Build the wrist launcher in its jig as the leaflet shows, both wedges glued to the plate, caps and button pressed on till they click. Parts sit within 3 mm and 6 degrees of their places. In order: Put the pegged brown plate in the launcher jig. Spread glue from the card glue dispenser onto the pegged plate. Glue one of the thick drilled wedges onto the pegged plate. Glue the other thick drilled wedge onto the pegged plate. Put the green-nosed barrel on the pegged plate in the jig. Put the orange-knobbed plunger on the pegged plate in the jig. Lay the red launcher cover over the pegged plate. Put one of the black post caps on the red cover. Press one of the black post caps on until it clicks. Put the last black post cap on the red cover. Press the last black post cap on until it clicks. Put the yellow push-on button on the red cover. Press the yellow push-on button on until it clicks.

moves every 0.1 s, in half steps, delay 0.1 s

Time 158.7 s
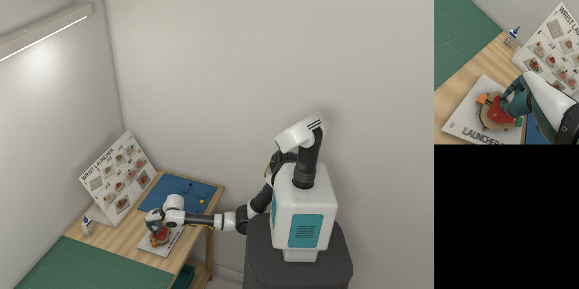C536 R433851558500600500407500538002t515534624i516558625m507545563r490543556l478541551e534806534

hold
R501500498
R501502498t501507498i501493498
Rt500502499i500498499
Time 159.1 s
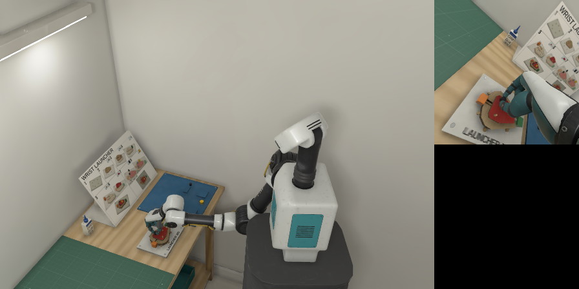C536 R433852558500600500407500538002t515534624i516558625m507545563r490543556l478541551e534806534

Rt500499500i500501500
Rt500497500i500503500
Rt500495500i499505500
Rt500494500i499507500m500501503r500498504l501498502
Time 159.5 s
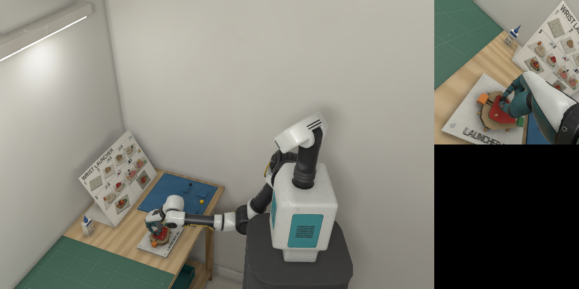C536 R433852558500600500407500538005t515532624i516560625m507544563r490543556l478541551e534806534

Rt500496500i500505500m500499504l500498505
Rm500499508r500498507l500499504
Rr500500504l500500506
Rm500501504r500500504l501500504
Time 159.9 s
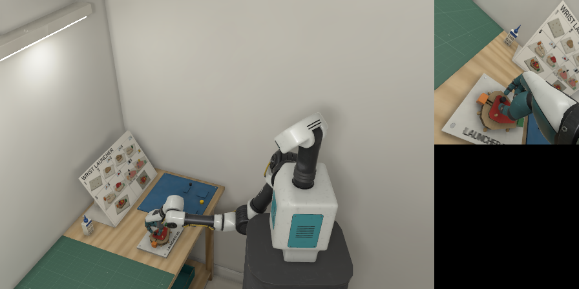C536 R433852558500600500407500538013t515527624i515567625m507544568r490541560l478539555e534806534

R504494498i499500500m500500502r500500502l501500504
R512482495m500500502r500500502
R522472490l500500501
R525478487m500500502r500499501
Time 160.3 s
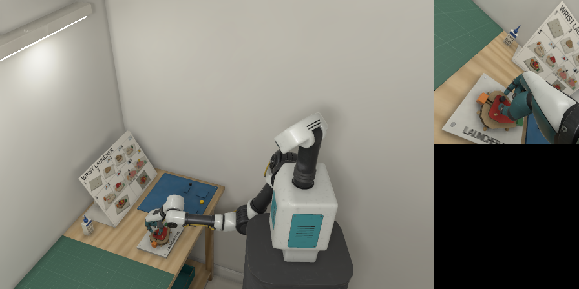C536 R434850558500600500407500538013t515527624i515567625m507543573r490541565l479539560e536807533

R522490490r500499501
R514498493
R505500497
hold
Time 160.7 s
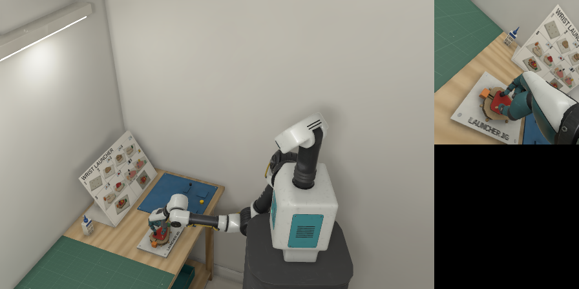C536 R438849556500600500407500538013t515527624i515567625m507543574r490540566l479539560e539807532

hold
hold
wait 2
R500500497
R500502497
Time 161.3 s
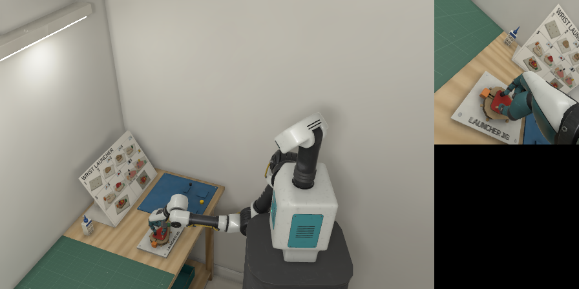C536 R438849556500600500407500538013t515527624i515567625m507543574r490540566l479539560e538807532

R503504497
R504504498
R506506500
R507508501
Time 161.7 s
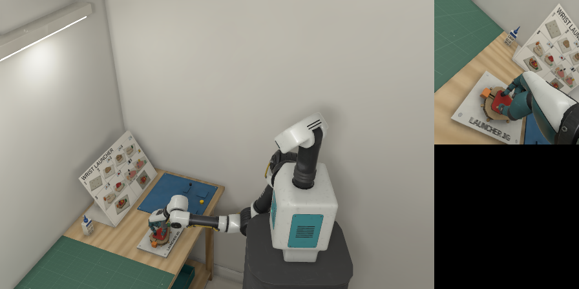C536 R438850556500600500407500537013t515527624i515567625m507543574r490540566l479539560e539808532

R508510499i500499500
R510512501
R510516501
R510518501
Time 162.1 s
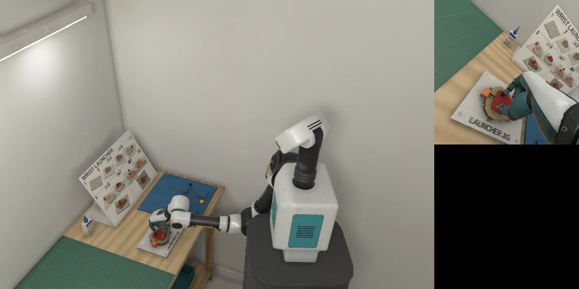C536 R438850556498600500407499537013t515527624i515567625m507543574r490540566l479539560e540808532

R510516501
R510514501
R506510500
R503504497i500498500
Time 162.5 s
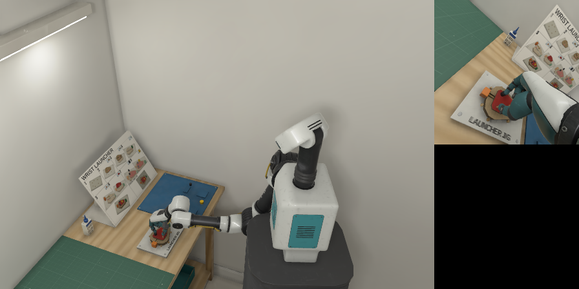C536 R438850556498600500407498537014t515527624i515568625m507543574r490540566l479539560e540808533

R498498496
R495494496500502497500i500498500
R487490499
R478488504
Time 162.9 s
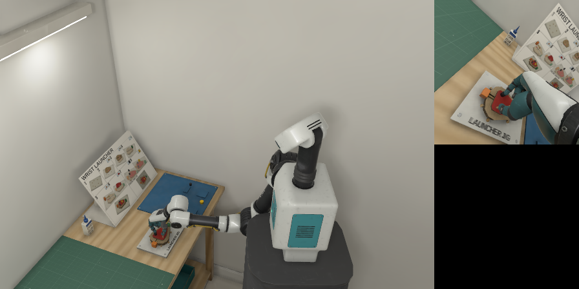C536 R438850556500600500408500538013t515527624i515566625m507543574r490540566l479539560e539808532

R478496507i500501500
R483506507
R492512503
R497512500t500504500i500496500
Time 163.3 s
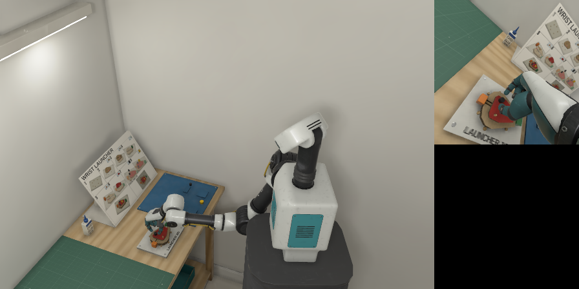C536 R433851558500600500408500538013t515527624i515567625m507544574r490540566l479539560e534806533

R501508498
R503504497i500495500
Rt500503500i501495500
Rt500503500i501495500
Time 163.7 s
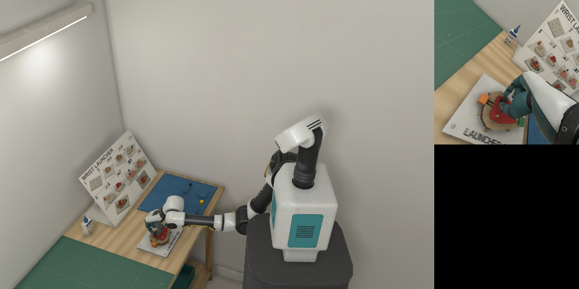C536 R433852558500600500408500538007t515531624i515562625m507544574r490540566l479539560e534806533

Rt500503500i501495500
Rt500503500i500495500
R501496498t500501500i500497499
Rt500505498i501494497m500500498r500500499l500500499
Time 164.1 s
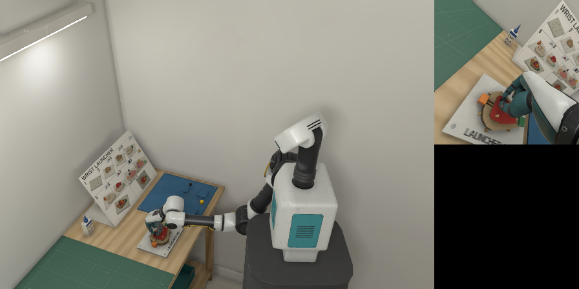C536 R433852558500600500408500538003t515532624i516558626m507544574r490540566l479539560e534806533

R501494498t501509497i502490496m500500497r500500497l501500497
R501492498m500500497
R501492498t500510497m500500497r500500497l501501497
Rm500500497r500500497l501500498
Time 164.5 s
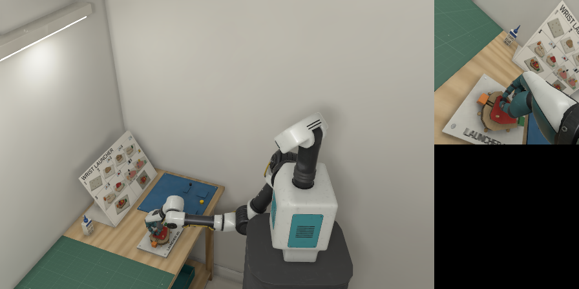C536 R433852558500600500408500538002t515533624i517557625m507544571r490540563l479539557e534806533

Rt501510497m500500497l500500498
Ri501490497m500500497r500500497l500500498
Rt501510497m500500497l500500498
Rm500500497r500501497l500501498
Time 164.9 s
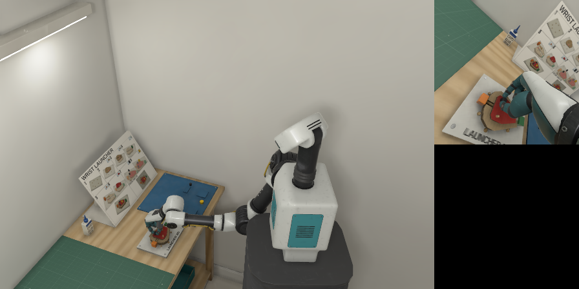C536 R433852558500600500408500538002t515533624i516557625m507544567r490540560l479540554e534806533

Rm500500497l500501498
hold
Rm500501498r499501499l500501498
R501498498
R501500498
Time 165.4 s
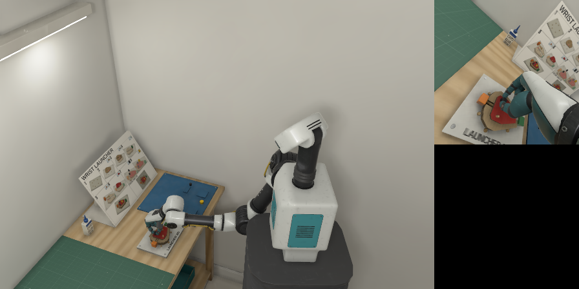C536 R433852558500600500408500538002t515533624i516557625m507545564r490541557l478541551e534806533

R501500498r500502499
R501500498
R503500497t501505499i501495499r500501500
Rt499500500i500499500r500499500
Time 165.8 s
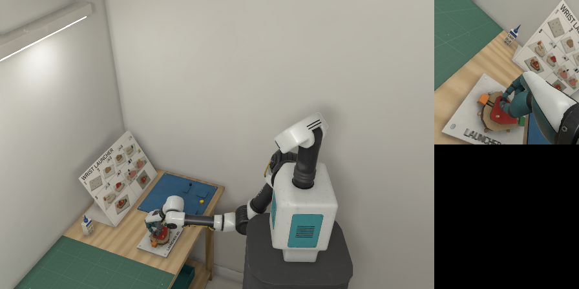C536 R433853558500600500408500538003t515533624i516557626m507545563r490543556l478542551e534806533

Rt500498500i500502500
R504498498t500496500i499504500r500499500
Rt500496500
Rt500498500
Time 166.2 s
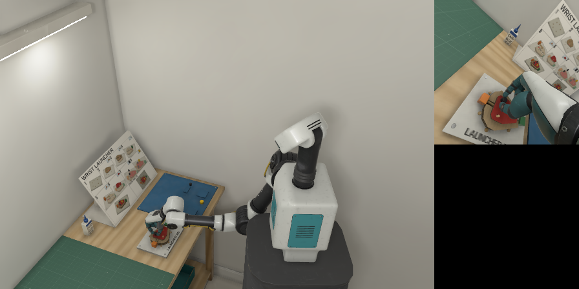C536 R433853558500600500408500538007t515530624i516560626m507545563r490542556l478542551e534806533

Rt500501500i500503500m500500501r500499501l500500501
R501492498t500501500m500498504r500500504l501497503
R501472498m500497505r500499504l500499504
R505452507t500497500i499503499m499499507r500499507l501498504
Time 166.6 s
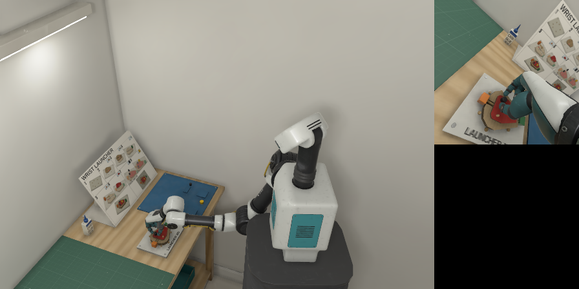C536 R433851558500600500408500538008t515530624i515564626m507543567r490541560l478540553e535806533

R515452537500504500500l500500505
R528466572500510500500i500502500m500501504r500500504
R536484595500514500500r500500502
R538496602500514500500m500500502l500500502
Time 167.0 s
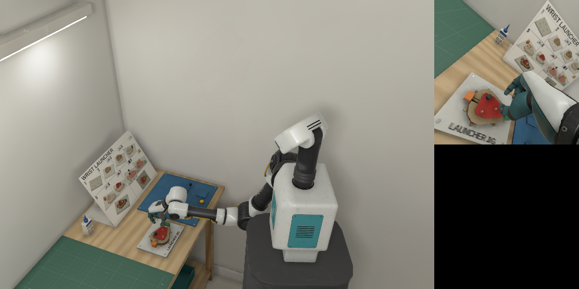C536 R438844571500600500410500543013t515527624i515567626m507543572r490540565l478539558e538806543

R540502604500514500500m500500502r500500501
R538502602500514500500l501500501
R540502601500514500500
R537502601500514500500
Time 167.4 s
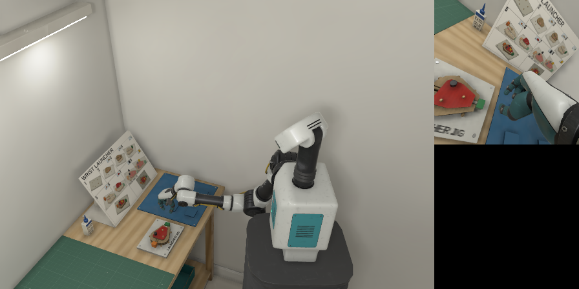C536 R446845589500600499414500551013t515527624i515567626m507543574r490540566l479539560e544804556

R540504604500514500500
R538504602500514500500
R540504604501514498500
R538502602503514500500
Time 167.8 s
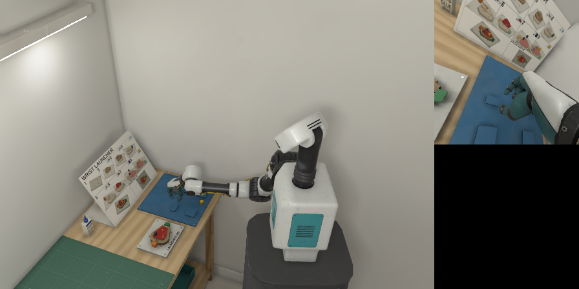C536 R455847613500600499420501560013t515527624i515567626m507543574r490540566l479539560e552797574

R538502602502514501500
R538502602500514500500
R538502605500514500500
R537502601502514501500
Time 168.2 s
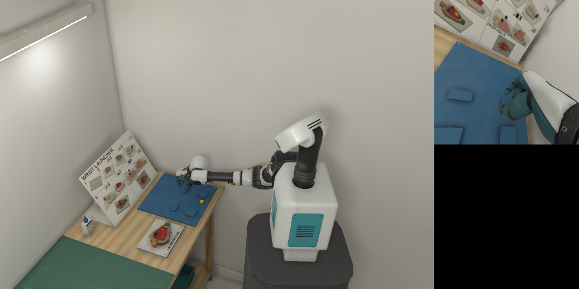C536 R463848634500600499426501568013t515527624i515567626m507543574r490540566l479539560e555790584

R535502594502514501500
R531504580500512500500
R519510551
R509518521
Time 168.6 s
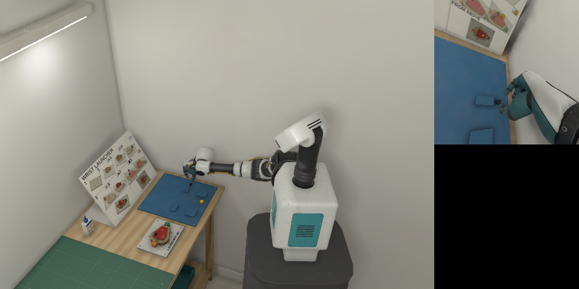C536 R469850650500600499432501573013t515527624i515567626m507543574r490540566l479539560e553786588

R503512503503502500500
hold
hold
Rl500499500
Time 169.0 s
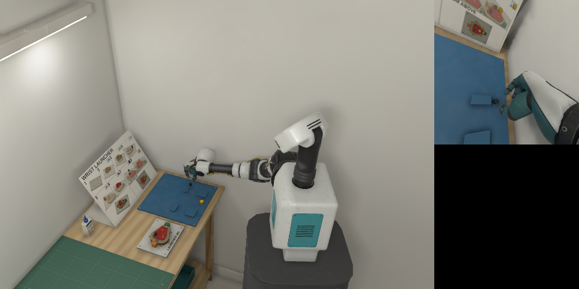C536 R470852651500600500433500574013t515527624i515567626m507543574r490540566l479539560e551786587

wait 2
R498516493497498500500
R496534489
R496536489
R498522493t500504501i500494500
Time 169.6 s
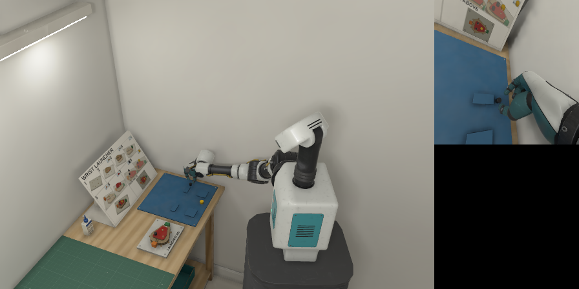C536 R469857650500600499432501573013t515527624i515567626m507543574r490540566l479539560e548788585

R501510496
R503502497t500504500i500494500
Rt500506500i500494500
R500496497t500506500i501494500
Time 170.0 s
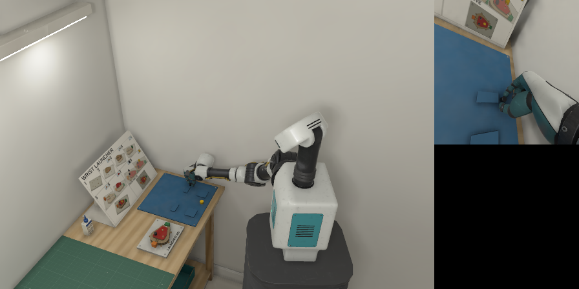C536 R469860650500600499432501573006t515531625i515561626m507543574r490540566l479539560e547788584

R500496497i501493500
Rt501504498i501494498
Rt501508497i501490496m500500498r500500498l500501498
Rt502513495i502488494m500500497r500500497l501500497
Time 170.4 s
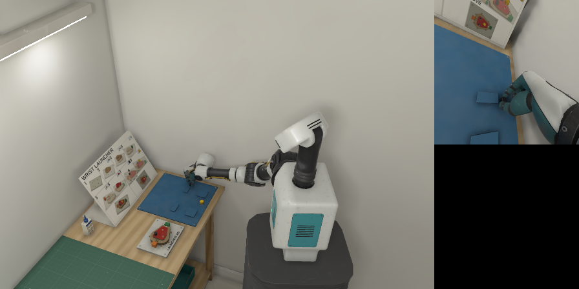C536 R469860650500600499432500573003t515533625i516558627m507543574r490540566l479539560e546788584

Ri502489496m500500497r500500497l501500497
R501482496m500500497r500500497l501500497
R501456493t501511497i502489496m500500497r500500497
R495442472500496500500m500500497r500500497l500500498
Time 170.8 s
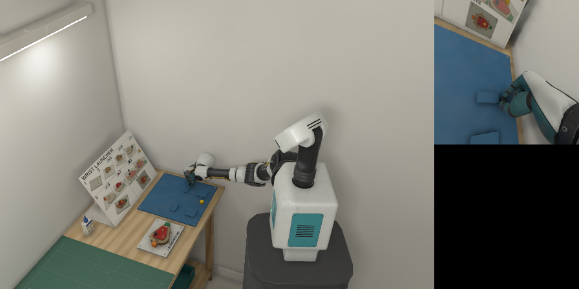C536 R469859650500600499432501573001t515534624i516558626m507543571r490540563l479539556e547788584

R486448434500490500500m500500497r500500497l500500498
R478464401500488500500
R472476386500486500500m500500497r500501497l500501498
R471484382500484500500
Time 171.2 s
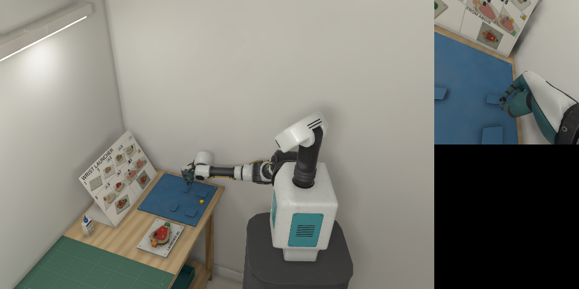C536 R465849636500600500427500569002t515533624i516557625m507543567r491540559l479539553e557790584

R469488383500484500500m500500497
R471488384500484500500m500501498r499501499l500501499
R471488384498486499500
R471486384498486499500
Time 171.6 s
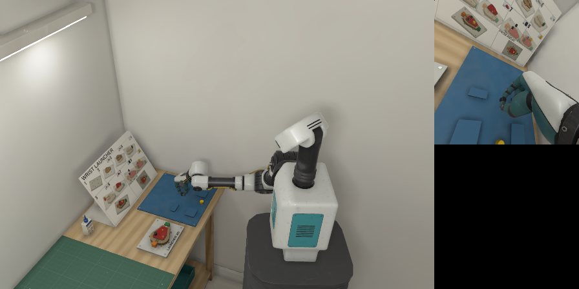C536 R459848616499600500421500561002t515533624i516557625m507544564r490541557l479540552e557796577

R469486383500484500500m500501499r500501499l500501499
R472486383500484500500
R472488386500484500500
R471486384500484500500
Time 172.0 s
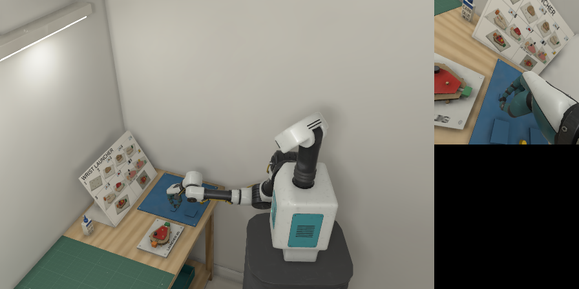C536 R452845589500600500414500552003t515533624i516557625m507545563r490542556l478542551e551805558

R471488384500484500500
R471488384499486502500
R472488386497486500500
R476500405498488499500
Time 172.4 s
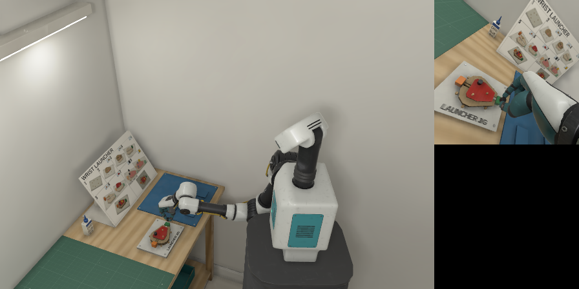C536 R445843566499600499409500542003t515533624i516557625m507545563r490542556l478542551e544809539

R486524440500492500500
R495536472500496500500
R499526492
R501510498t502512496r500501500
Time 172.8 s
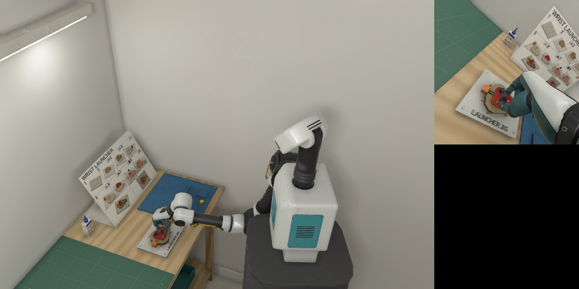C536 R442847555500600499407500538003t515533624i516557625m507545563r490542556l478542551e543809532

hold
R501500498
hold
hold
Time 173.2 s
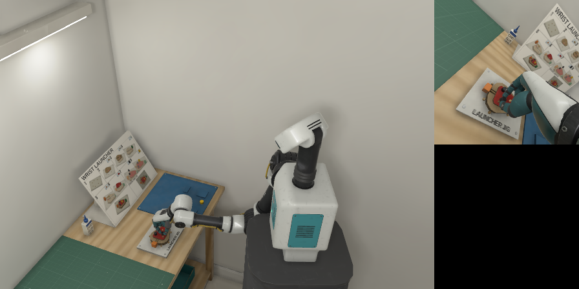C536 R442849555500600499407500537003t515534624i516557626m507545563r490543556l478542551e543809532

hold
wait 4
R503504497
R504510495
R504512495
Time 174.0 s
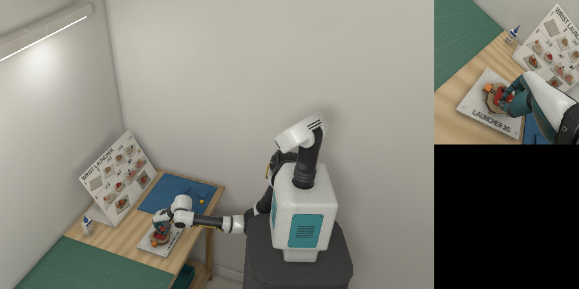C536 R442850555500600499407500537003t515534624i516557626m507545563r490543556l478542551e543809532

R501506496
R500502497
hold
R501498498
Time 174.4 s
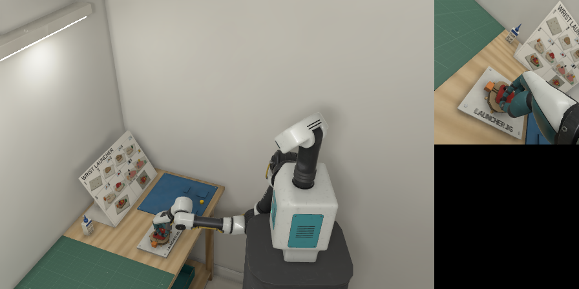C536 R442852555500600499407500537003t515534624i516557626m507545563r490543556l478542551e543809532

hold
hold
R501500498
R501502498t501508498i501491497
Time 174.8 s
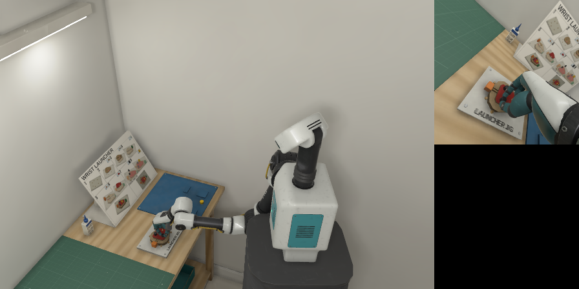C536 R442852555500600499407500537003t515534624i516557626m507545563r490543556l478542551e543809532

Rt500503499i500497499
Rt500499500i500501500
Rt500497500i500503500
Rt500495500i500505500
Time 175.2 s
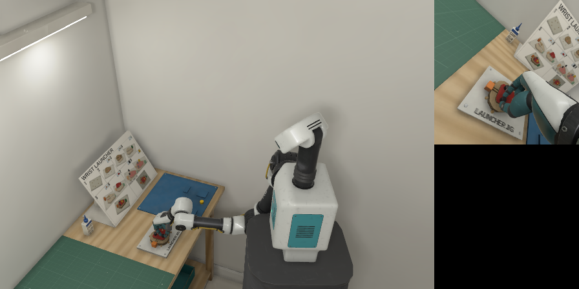C536 R442852555500600499407500537005t515532624i516559626m507545563r490543556l478542551e543809532

Rt500493500i499509500m500498503r500500503l500498504
Rt500496500i499507500m500499504r500499504l500499503
Rt500499500i499503500m500499507r500498507l501498506
Rm500500504l501500503
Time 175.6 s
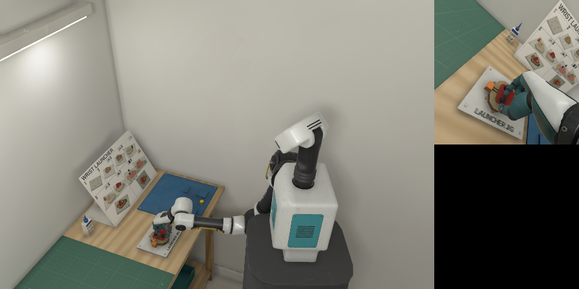C536 R442852555500600499407500537014t515526624i515567626m507544565r490542559l478540553e543809532

Rm500498504r500500503l500500503
R503494497m499499504r500500502l500500502
R507482495502500501500r500500502
R511472494
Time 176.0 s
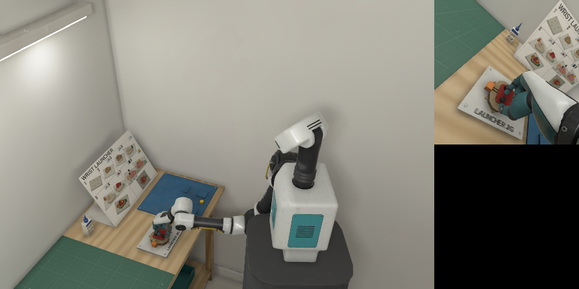C536 R442852555500600499407500537013t515527624i515567626m507542571r490541564l478540557e543809532

R520476489m500501502r500499501l500500501
R527488487501500498500r500499501
R522498490
R510500495
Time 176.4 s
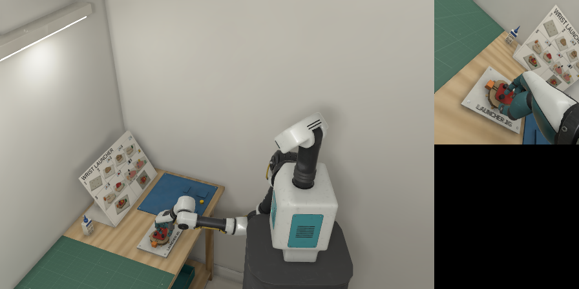C536 R446848553500600500407500538013t515527624i515567626m506543574r490540566l478540559e547810529

Rl501499501
R501500498
hold
hold
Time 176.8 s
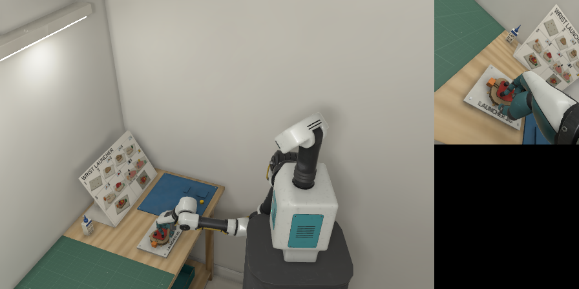C536 R447849553500600500407500537013t515527624i515567626m506543574r490540566l479539560e548810529

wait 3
R500500497
R500502497
R501504498
R504504498
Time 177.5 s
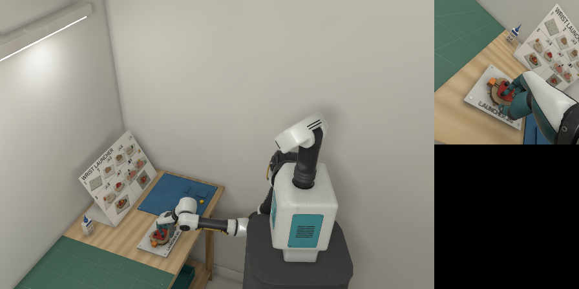C536 R447850553500600500407500537013t515527624i515567626m506543574r490540566l479539560e548810529

R506506500
R506508500
R507512501
R510514501498500499500
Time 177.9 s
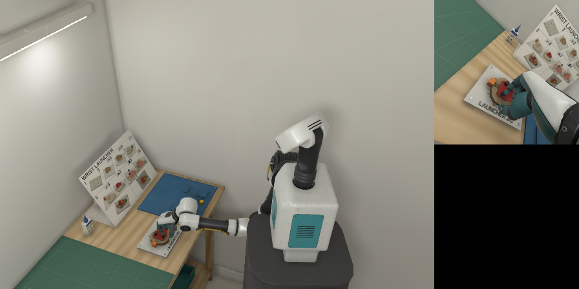C536 R447850553499600500407499537013t515527624i515567626m506543574r490540566l479539560e548810529

R510516501i500500499
R510516501
R509516502i500498499
R507514501
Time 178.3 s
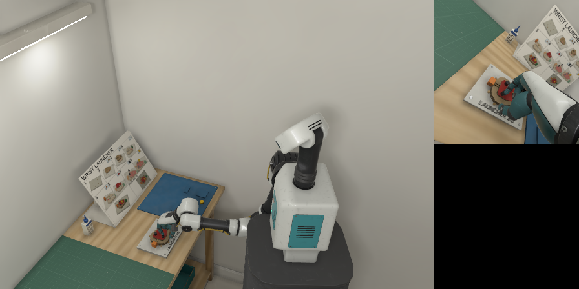C536 R448850553497600500407498537014t515527624i515569625m506543574r490540566l479539560e549810530

R504510498i500497500
R501504496
R498498496i500497501
R495494496
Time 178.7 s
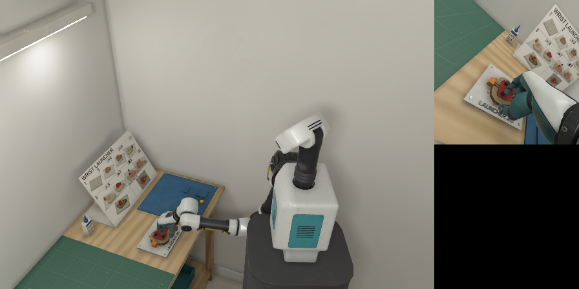C536 R447850553498600500407499537013t515527624i515568625m506543574r490540566l479539560e549810530

R484490500i500497500
R476490503
R475496507i499500500
R483506507i500501500
